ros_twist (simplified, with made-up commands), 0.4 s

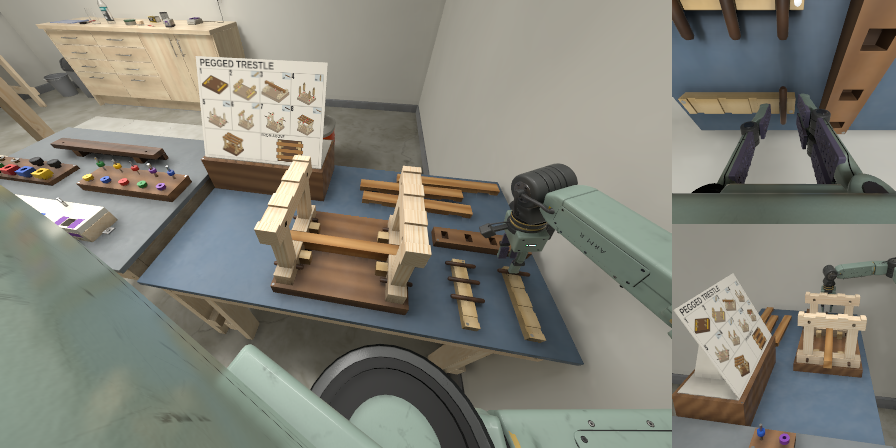R 728 -185 74, 11 -29 -95, 93 36 0, 34. Base. Head 31 49. Camera 223 41 574, 56 34 -75, 52 -85 0

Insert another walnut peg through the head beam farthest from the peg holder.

twist: {linear: {x: -0.002, y: -0.001, z: -0.070}, angular: {x: 0.00, y: 0.00, z: 0.02}}
gripper: {position: 0.024}
cmd_vel: {linear: {x: 0.000, y: 0.000}, angular: {z: 0.000}}
head: {pan: 0.00, tilt: 0.00}
